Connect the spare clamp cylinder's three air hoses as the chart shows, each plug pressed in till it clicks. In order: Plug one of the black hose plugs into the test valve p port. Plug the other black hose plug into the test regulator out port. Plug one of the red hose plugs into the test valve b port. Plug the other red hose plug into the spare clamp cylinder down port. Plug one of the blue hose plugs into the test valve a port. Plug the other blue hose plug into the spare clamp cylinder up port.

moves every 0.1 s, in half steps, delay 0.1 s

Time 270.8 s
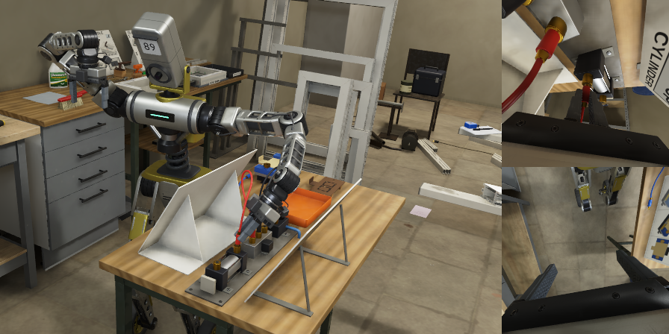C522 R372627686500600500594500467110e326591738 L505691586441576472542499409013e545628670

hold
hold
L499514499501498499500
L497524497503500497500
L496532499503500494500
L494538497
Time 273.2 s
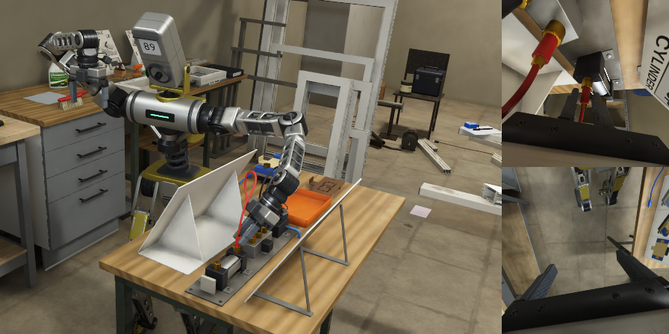C522 R372627686500600500594500467110e326591738 L505693586442576472543500410025e545628670

L500502500
hold
hold
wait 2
L507482504491510498500
L516462506480522495500
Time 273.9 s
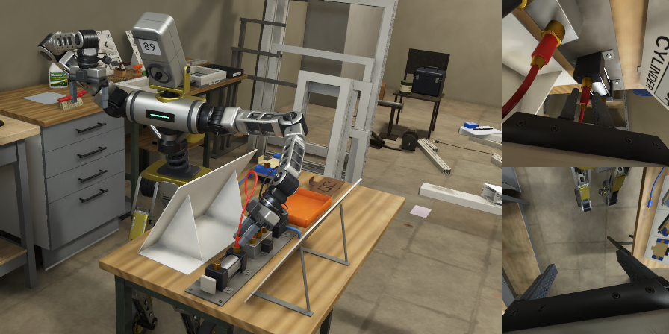C522 R372627686500600500594500467110e326591738 L505693586442576472542499409025e545629671

L523442508467536494500
L529430510457550490500
L532424510450554489500
L530424512446554491500
L527424514443554491500
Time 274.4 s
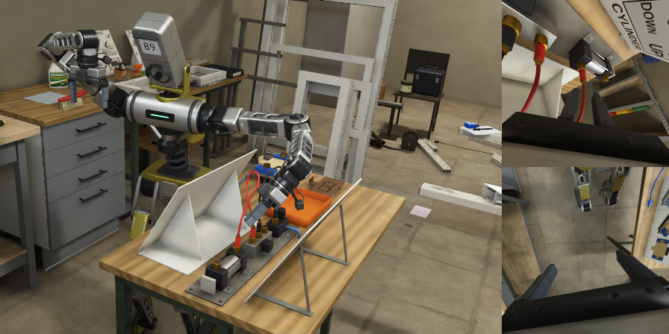C522 R372627686500600500594500467110e326591738 L512675589435570469501461408025e551634678

L525424515443552491503
L522424518442550490500
L519424520439548490500
L518422525439546490500
L515422528437542488500
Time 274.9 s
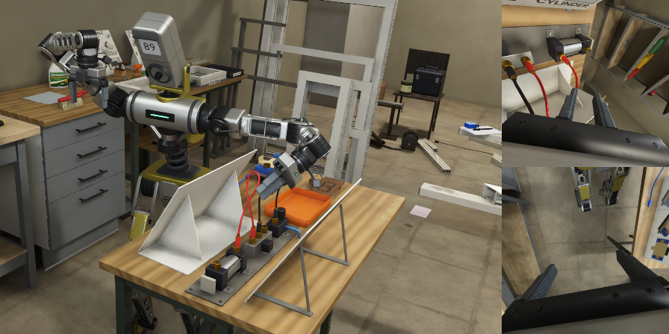C522 R372627686500600500594500467110e326591738 L519653594426558467460421453028e553639682

L508422532436540484500
L503424535433538481503
L500424538434536480500
L496426543434534477500e503514511
L489428550434532474500e503512508
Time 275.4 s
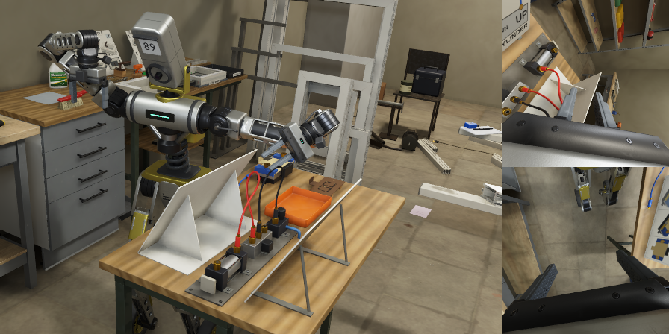C522 R372627686500600500594500467110e326591738 L521634602422549462442420516031e554645684

L487430556434530471500e500518503
L483428563434528469500
L477432569435526467500
L475438572442524468500
L477448569451520474500
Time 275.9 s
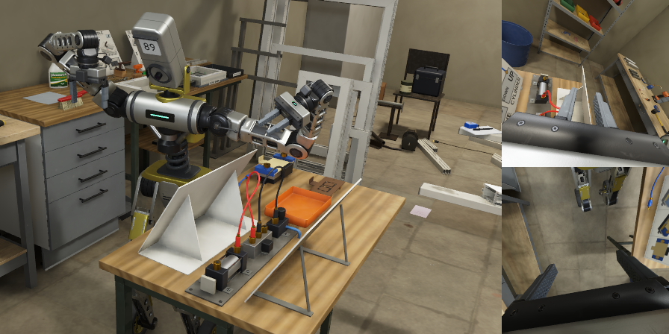C522 R372627686500600500594500467110e326591738 L517614619423544454438468572031e554649685

L487466553465514482500
L493480534480510489500
L496490516
hold
hold
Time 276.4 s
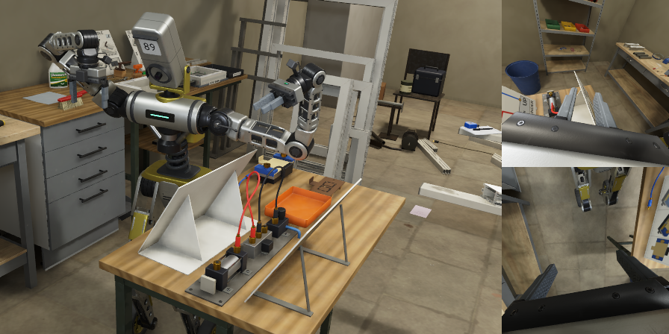C522 R372627686500600500594500467110e326591738 L513605631424542450445500583031e554649685

L500500500
B499500501
B496500506
B491500516
B484500528
L504500504 B477499539
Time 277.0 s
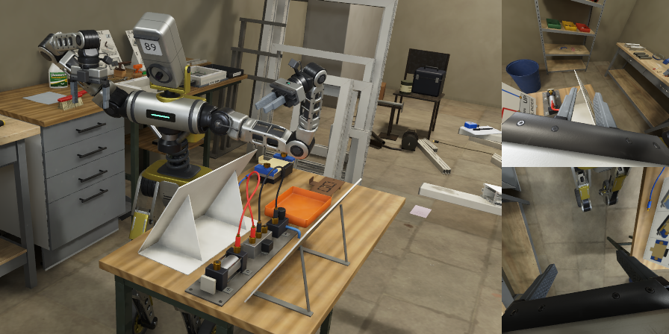C522 R375628686500600500595500470110e328591737 L518605636426542448442500582031e558649694

B471499548
R501500501 B466498556
B463498564
L500500503 B460497570
B457497574
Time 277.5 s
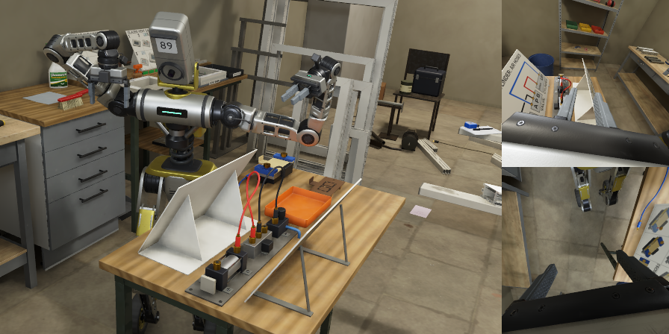C522 R392628692500600500600500491110e336591731 L543605673439542433426500568031e570650741

B455497576
L500498503 B456497576
R500500500 B457497575
B458497572
L499500499 B461497567
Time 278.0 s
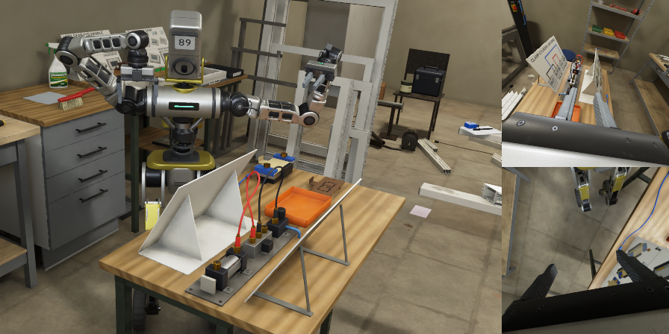C522 R414628705500600500598500520110e348591726 L563605731460542418410500544031e569650803

L499500499 B465498561
B469498553
B474499544
R499500499 L500500497 B480500534
B487500523
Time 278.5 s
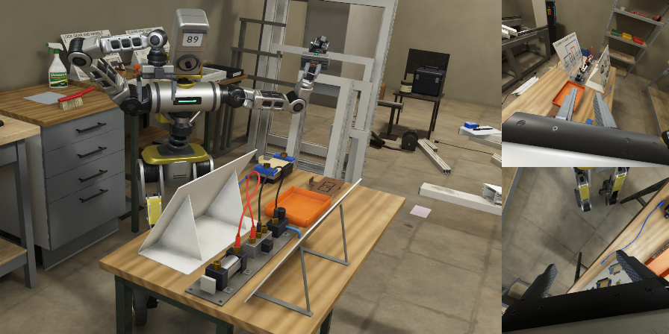C522 R426627718500600500592500539110e357591725 L566605774478542412403500524031e559650843

R500500497 L500502494 B494500511
hold
hold
L501500499
R499500501
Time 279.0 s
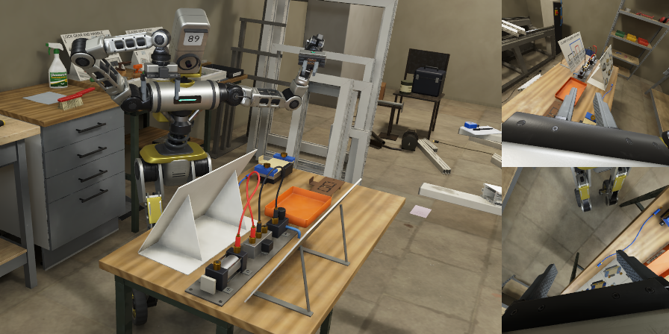C522 R427627720500600500591500542110e357591725 L566606780481542411402500521031e557650846

hold
hold
L501502499499500501500
L505516494498500511500
L511534485495502523500
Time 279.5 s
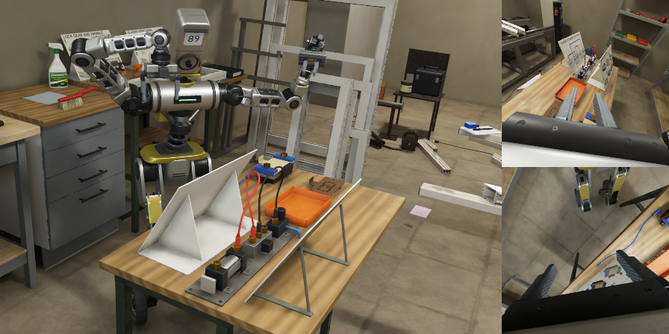C522 R427627720500600500591500542110e357591725 L566606779480541411402498521031e557651846

L514558467494506538500
L511574447493510548500
L496574428494514551500
L478566417496516548500
L465554411499518543500
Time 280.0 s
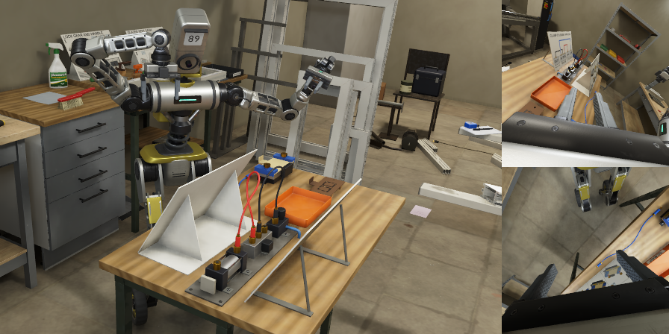C522 R427627720500600500591500542110e357591725 L568621768461526412411466529031e555663845

L455542407501518537500
L447532407503518530500
L441526410504518525500
L445518422505516518500
L448514433506512514500
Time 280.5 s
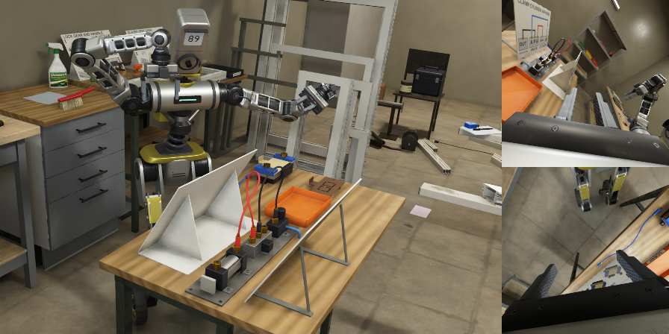C522 R427627720500600500591500542110e357591725 L553634741438511422435436542031e558660839

L445512433508510512500e513506444
L438512429509512511500e510526425
L428510425510512507500e506524413
L421512424513512504503e501522411
L414512426514510502500
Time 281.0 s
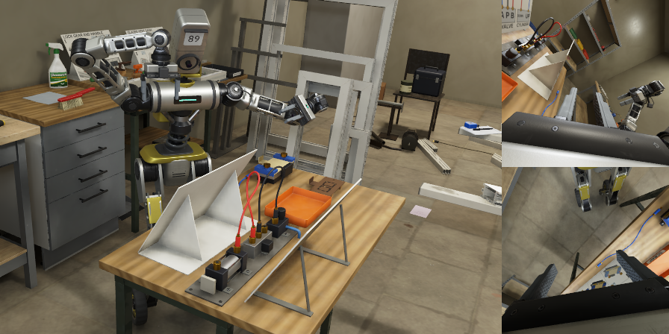C522 R427627720500600500591500542110e357591725 L536637721428511431448427543031e560664819

L412514427514510499500
L411518431514508497500
L410522433514506494500
L408526437515504489500
L408530440515502487500
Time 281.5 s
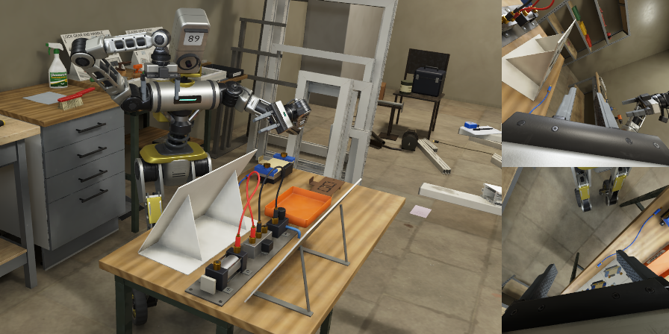C522 R427627720500600500591500542110e357591725 L513642703423520439450422538034e558665800

L409538446513500482500
L409544448512498481500
L412552451510498477500
L416558452509496473500
L420566456507492469500
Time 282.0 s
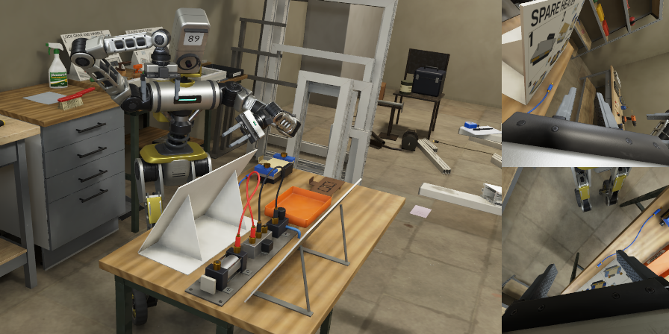C522 R427627720500600500591500542110e357591725 L485656687428542444437428527034e549661777

L428576460504492466500
L436584463498492460500
L443590464493490458500
L455596466488492454500
L466602472483494451500
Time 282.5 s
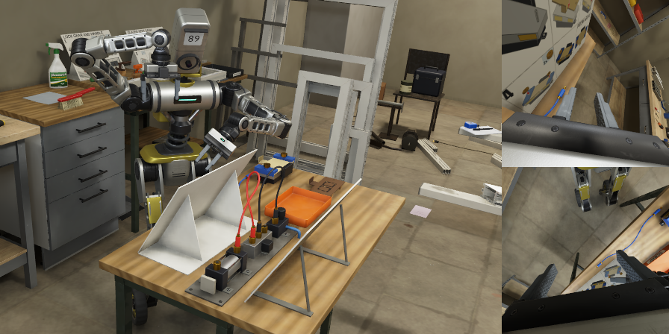C522 R427627720500600500591500542110e357591725 L467676678448561440416450522034e540659766

L478600477480498451500
L489590482477502454500
L497568489480504463500
L500546494485504475500
L501524496492502488500
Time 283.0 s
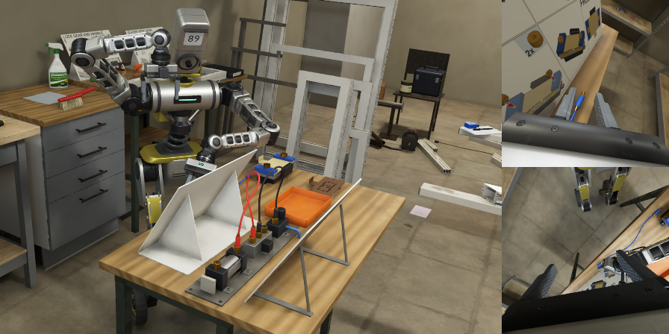C522 R427627720500600500591500542110e357591725 L461701672475565429404493527034e529665759

hold
hold
L501498501500500500500
hold
hold
